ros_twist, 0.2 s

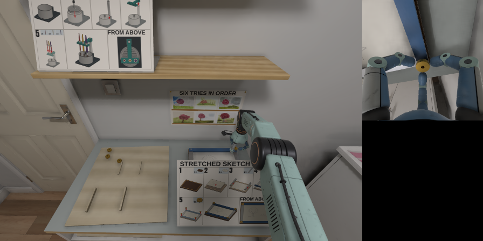R 684 -119 42, 1 0 -100, 72 -69 1, 32, tips 0 -24 133, 21 12 132, -21 12 133. Base. Camera 56 210 771, 78 1 -63, 1 -100 0

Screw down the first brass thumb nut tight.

twist: {linear: {x: 0.005, y: 0.004, z: 0.000}, angular: {x: 0.02, y: 0.00, z: 1.93}}
gripper: {position: 0.032}
thumb: {thumb_x: 0.000, thumb_y: 0.000, thumb_z: 0.000}
index: {index_x: 0.000, index_y: 0.000, index_z: 0.000}
middle: {middle_x: 0.000, middle_y: 0.000, middle_z: 0.000}
cmd_vel: {linear: {x: 0.000, y: 0.000}, angular: {z: 0.00}}
